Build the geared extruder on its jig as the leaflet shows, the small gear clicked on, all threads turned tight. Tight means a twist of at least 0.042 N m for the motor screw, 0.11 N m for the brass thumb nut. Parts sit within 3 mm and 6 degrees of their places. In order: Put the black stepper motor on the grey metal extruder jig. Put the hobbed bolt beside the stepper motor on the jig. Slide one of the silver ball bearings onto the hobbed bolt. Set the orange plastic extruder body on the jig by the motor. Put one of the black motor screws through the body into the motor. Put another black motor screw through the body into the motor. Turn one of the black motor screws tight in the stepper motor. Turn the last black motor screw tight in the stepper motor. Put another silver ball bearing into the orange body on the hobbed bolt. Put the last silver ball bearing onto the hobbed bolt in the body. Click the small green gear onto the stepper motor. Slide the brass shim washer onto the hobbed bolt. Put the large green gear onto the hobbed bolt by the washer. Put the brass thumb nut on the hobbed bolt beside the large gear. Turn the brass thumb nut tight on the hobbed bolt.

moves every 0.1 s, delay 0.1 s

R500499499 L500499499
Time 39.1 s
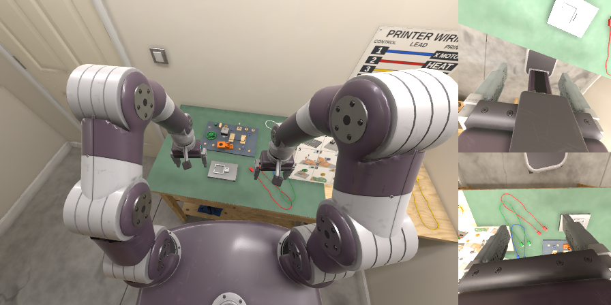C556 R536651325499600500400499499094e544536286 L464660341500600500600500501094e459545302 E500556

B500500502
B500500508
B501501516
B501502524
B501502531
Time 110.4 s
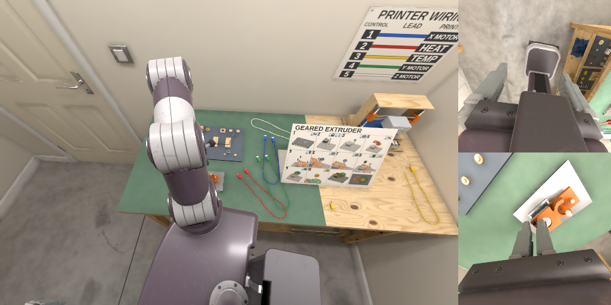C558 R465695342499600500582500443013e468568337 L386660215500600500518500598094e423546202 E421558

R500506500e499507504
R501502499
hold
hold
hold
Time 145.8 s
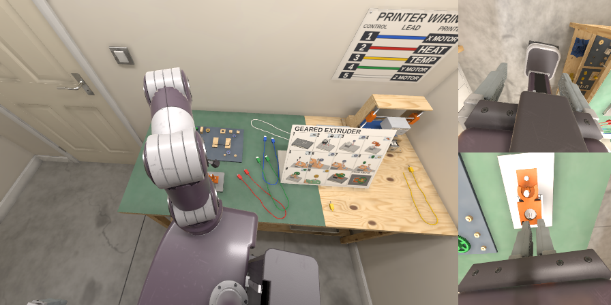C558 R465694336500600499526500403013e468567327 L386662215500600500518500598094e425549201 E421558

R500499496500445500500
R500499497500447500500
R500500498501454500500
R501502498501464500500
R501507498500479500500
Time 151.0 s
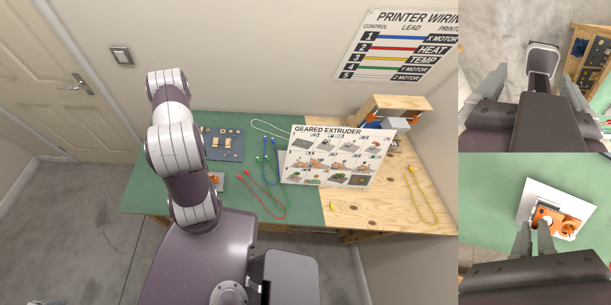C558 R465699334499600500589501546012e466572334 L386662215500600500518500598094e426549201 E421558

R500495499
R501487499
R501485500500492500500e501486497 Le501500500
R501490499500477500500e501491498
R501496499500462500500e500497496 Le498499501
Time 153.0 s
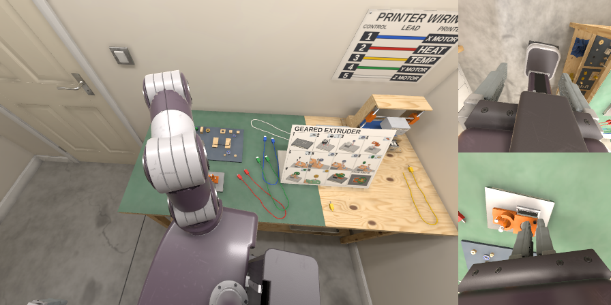C558 R465694334500600500415500447012e468567326 L386662215500600500518500598094e425549201 E421558

R500499499500446500500
R501499499501446500500
R501499499501445500500
R500499499500445499500
R500499500500445499500
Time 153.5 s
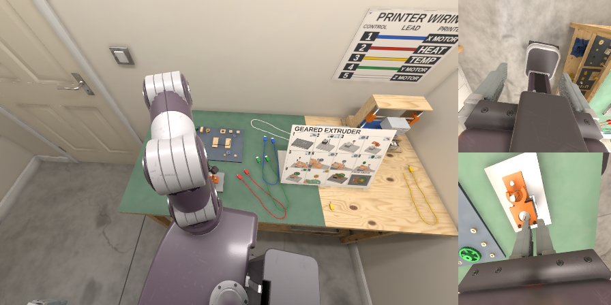C558 R465694334499600500506500400012e468567325 L386662215500600500518500598094e425549201 E421558

R500500500500445500500
R500500500501446500500
R501499499501446500500
R501499499500450500500
R500500500500458500500
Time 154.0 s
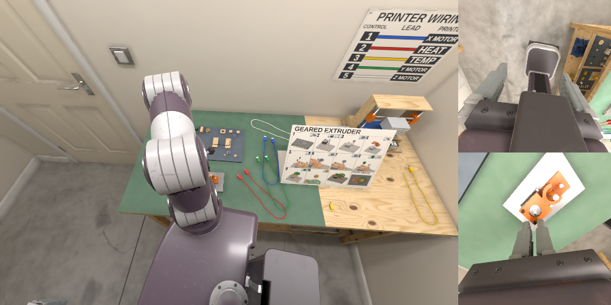C558 R465694334500600500590500456012e468567325 L386662215500600500518500598094e425549201 E421558

R500504500501471500500
R500510499501488500500
R500510499500498500500
R500512499
R500513500
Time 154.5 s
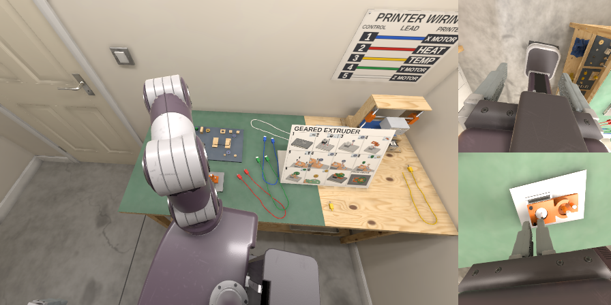C558 R465697335500600500600500491012e468572327 L386662215500600500518500598094e425550203 E421558

hold
hold
hold
hold
hold
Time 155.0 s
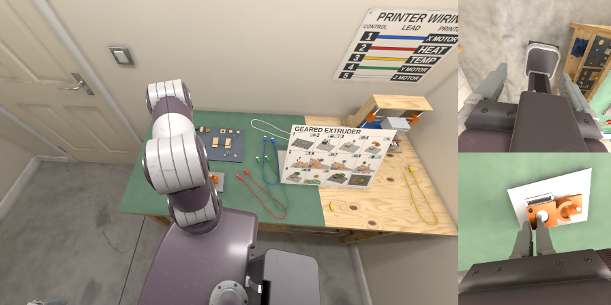C558 R465699334500600500599500490012e468572325 L386662215500600500518500598094e425549202 E421558

R500499500500500500488
hold
hold
hold
R501499499500508500500
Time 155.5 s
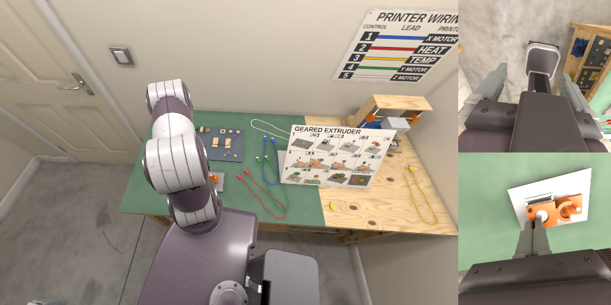C558 R465699334499600500599500490006e468572325 L386662215500600500518500598094e425549201 E421558

R501499499500523500500
R501499499500537500500
R501499499500548500500
R500500499500553500500
R500499499500555500500
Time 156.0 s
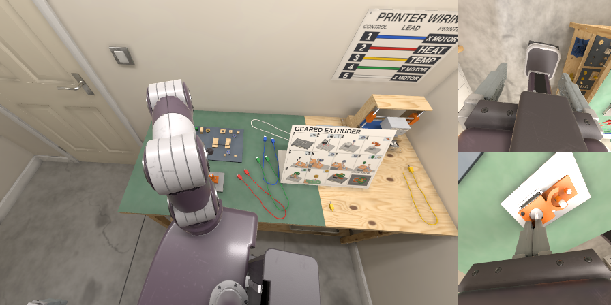C558 R465699334499600500574500432006e468572325 L386662215500600500518500598094e425549201 E421558

R500499499500555501500
R500499499500554501500
R500499499499554500500
R500499498499555501500
R500500498500554501500
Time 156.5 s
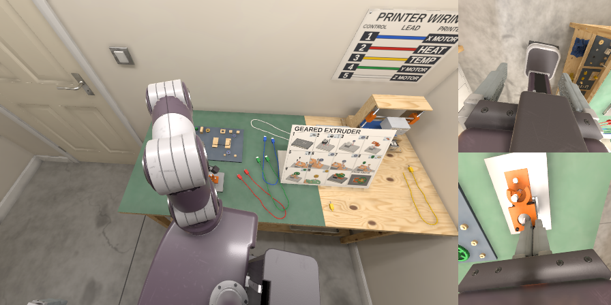C558 R465699334500600500476500403006e468572325 L386662215500600500518500598094e425549201 E421558

R500500499500554500500
R500499499500554500500
R500499499500555501500
R500499498500555501500
R500499498500554501500
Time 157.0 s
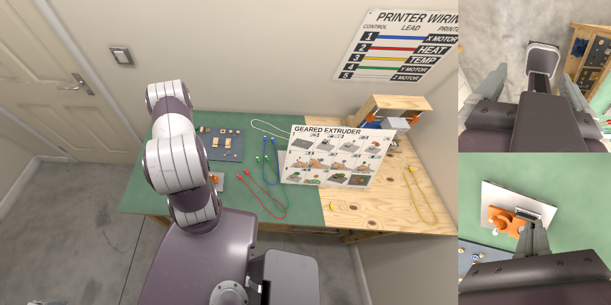C558 R465699334500600500403500475006e468572325 L386662215500600500518500598094e425549201 E421558

R500499498499555501500
R500499499499554501500
R500500498500555500500
R500499498500555500500
R500499498500555500500
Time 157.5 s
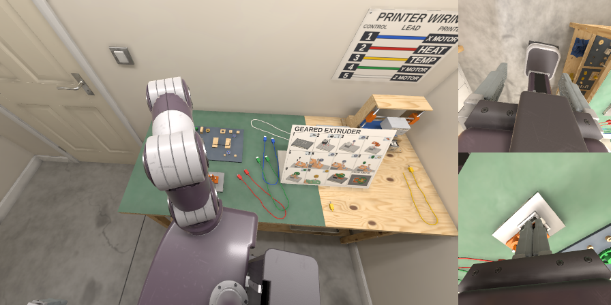C558 R465699334500600500431500573006e468572326 L386662215500600500518500598094e425549201 E421558

R500500498500555501500e497499513 Le501500500
R500499498499554501500
R500499498499555500500
R500500498499555500500
R500499498500554500500
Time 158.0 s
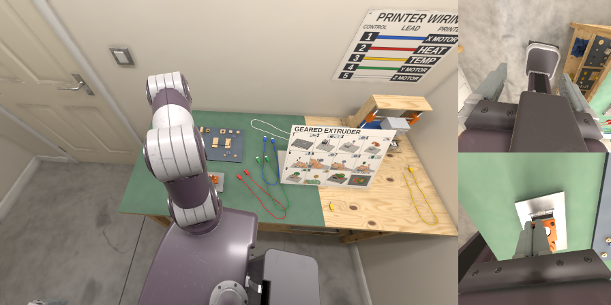C558 R465700334500600500531500595006e466572332 L386662215500600500518500598094e425550201 E421558

R500499498500550500500
R500499498499542500500
R500499498499529500500
R500499498500513500500
hold
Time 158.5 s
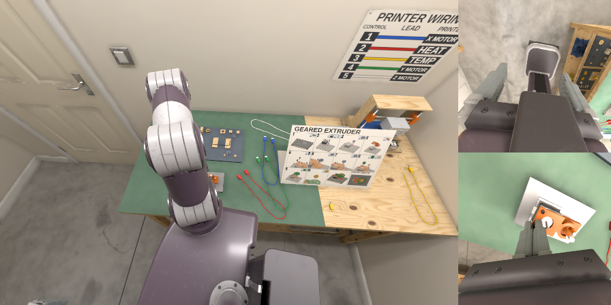C558 R465700334500600500588500547006e466572334 L386662215500600500518500598094e425550201 E421558

hold
R500499498500499500510
R500499498500499500507
hold
hold
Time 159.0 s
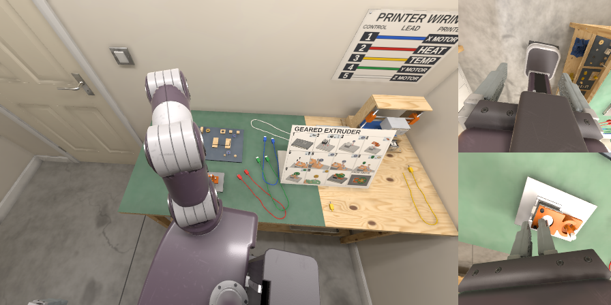C558 R465700334500600500588500547013e466572334 L386662215500600500518500598094e426550201 E421558

R500495499
R501487499
R501485499500492500500
R501490499500477500500
R500495499500462500500
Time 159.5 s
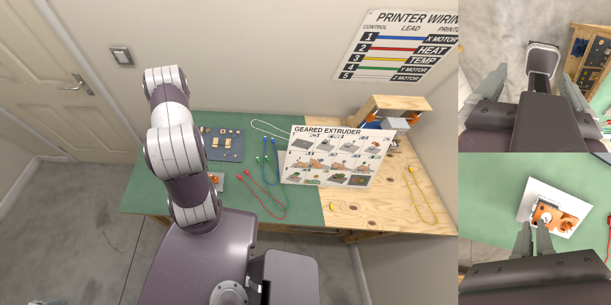C558 R465695334500600500583500556013e466567331 L386662215500600500518500598094e426550201 E421558

R500498499500451500500e502499498
R501499500500445500500
R501500500500444500500
R501500498500444500500
R501499498501444500500
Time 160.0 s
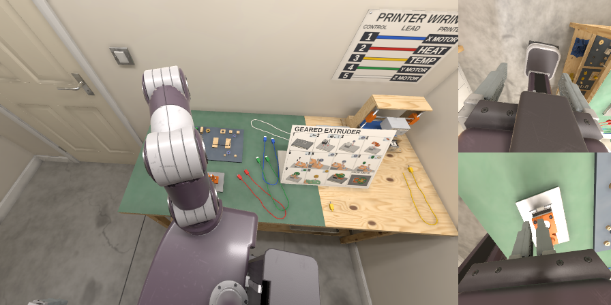C558 R465695334500600500499500600013e468568327 L386662215500600500518500598094e426550201 E421558

R501499499501445500500
R501499500500444500500
R501499499500445500500
R500499499500445500500
R500499499500444500500
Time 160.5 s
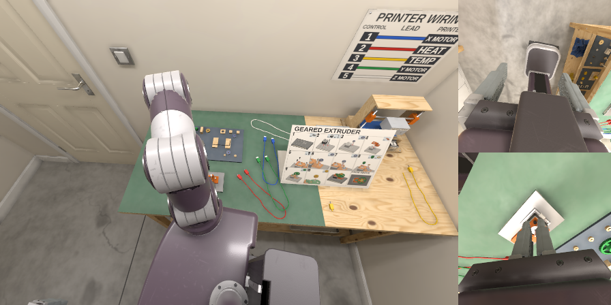C558 R465695334499600500411499545013e468567325 L386662215500600500518500598094e426550201 E421558

R501500499500445499500
R501500499501445499500
R501499499500445500500
R500498500500445500500
R500499500500444500500
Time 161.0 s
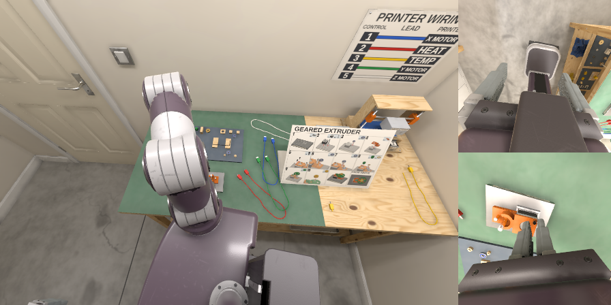C558 R465695334499600500418499443013e468568326 L386662215500600500518500598094e426550201 E421558

R501500499501444500500
R501500499501444500500
R500499500501445499500
R500499499500445499500
R500499499500444500500
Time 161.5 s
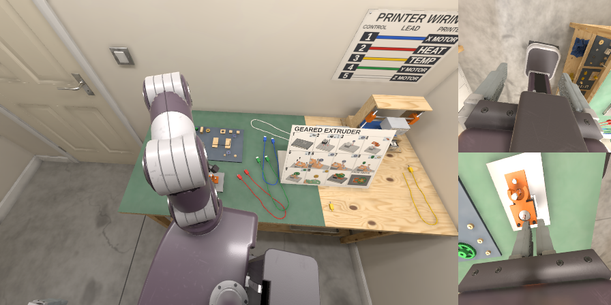C558 R465695334500600500514500401013e468568325 L386662215500600500518500598094e425550201 E421558

R501499500501445500500
R501499500501445500500
R500499499500445500500
R500499499500449499500
R500500500501457500500
